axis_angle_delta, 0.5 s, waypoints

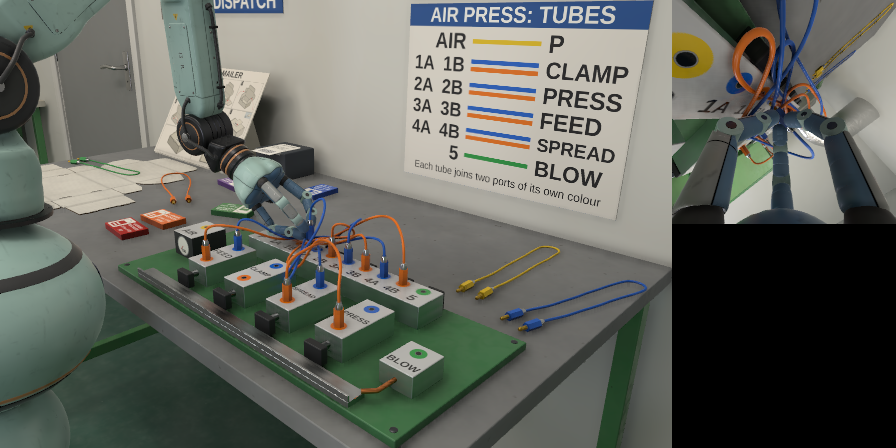R 350 -230 76, 2 -84 -54, 23 -52 82, 7, tips 0 -15 147, 9 3 144, -10 0 145. Base. Camera -382 -778 406, 78 52 -34, 55 -83 0

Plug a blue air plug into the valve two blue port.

position: -0.1 -1.5 -0.2; gripper: 0.0; index: -1.3 -0.3 -0.8; middle: 1.4 0.1 -0.6
base: 0.0 0.0 0.0
